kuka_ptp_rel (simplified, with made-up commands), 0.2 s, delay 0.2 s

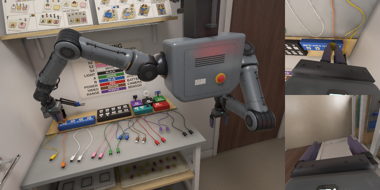R joints -46 -7 7 132 -10 -86 0, 175 -260 691, 0 0 -100, 0 100 0, 94. L joints 17 122 -74 87 -16 38 81, 221 768 934, 31 -5 -95, 15 99 0, 15. Torso joints 453. Base. Camera -727 391 1431, 90 -13 -41, -19 -98 -10

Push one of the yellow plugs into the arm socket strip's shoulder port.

R: PTP_REL {A1 0.04, A2 0.06, A3 -0.08, A4 -0.02, A5 0.01, A6 -0.02, A7 0.09}
L: PTP_REL {A1 7.25, A2 -0.66, A3 -5.17, A4 2.12, A5 5.96, A6 -3.49, A7 2.64}
L: GRIP(0.0)
